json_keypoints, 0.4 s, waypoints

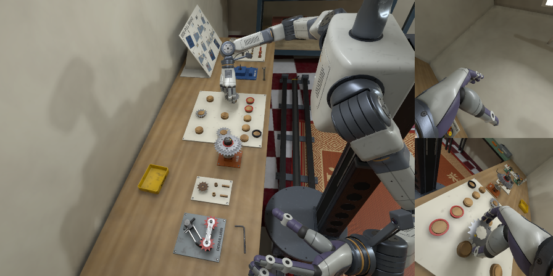R 456 -297 68, 0 2 -100, -17 99 2, 71, tips 15 3 124, 24 89 125, 6 89 125, -10 41 60, -21 40 55. L 257 538 448, 95 -30 14, -24 -91 -35, 96, tips 15 12 123, 21 -106 124, 4 -106 125, -13 -107 122, -28 -104 102. Base. Camera 287 715 890, 21 -64 -74, -97 -21 -9
{"right": {"points": [456.4, -298.5, 188.0, 464.1, -341.3, 67.3, 448.5, -251.7, 68.7], "thumb": [15.2, 3.4, 124.1], "index": [24.0, 89.5, 125.2], "middle": [6.4, 89.2, 125.2], "ring": [-9.7, 41.2, 59.9], "little": [-21.5, 40.2, 54.5]}, "left": {"points": [143.5, 573.4, 431.9, 243.2, 485.0, 428.1, 270.6, 590.4, 468.2], "thumb": [15.0, 12.0, 123.1], "index": [21.1, -105.6, 124.2], "middle": [4.0, -106.2, 125.3], "ring": [-12.6, -106.9, 121.5], "little": [-28.1, -104.4, 102.2]}, "base": [0.0, 0.0, 0.000]}

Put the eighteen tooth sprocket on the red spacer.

{"right": {"points": [448.1, -176.6, 225.3, 437.9, -210.1, 104.3, 462.7, -137.7, 106.4], "thumb": [15.2, 9.6, 124.3], "index": [23.7, 86.4, 125.4], "middle": [6.4, 85.8, 124.5], "ring": [-9.7, 41.4, 59.7], "little": [-21.2, 40.2, 54.5]}, "left": {"points": [143.5, 573.4, 431.8, 243.2, 485.1, 428.1, 270.6, 590.4, 468.1]}, "base": [0.0, -0.1, 0.000]}
